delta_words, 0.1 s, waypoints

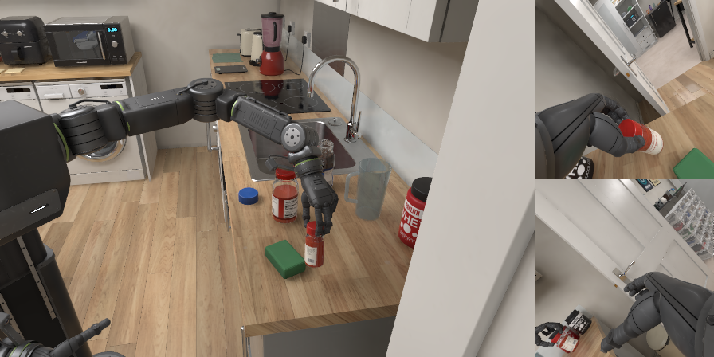R -254 539 383, 81 0 59, 59 0 -81, 78, tips 13 -6 105, 17 84 106, 3 84 105, -11 85 102, -23 83 88. L 106 518 660, 4 99 -13, -38 14 91, 30, tips 23 -19 105, 19 -62 105, 4 -61 105, -8 -36 47, -18 -35 43. Camera 680, 0 51 86, 100 0 0

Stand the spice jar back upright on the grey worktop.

R away 1 ccw 1 open 1t500500500m500499500r500500500l500502500 L right 28 down 3 away 14 tipaway 2 ccw 10 close 15t497481495i499509498m500510497r500501501l500500500
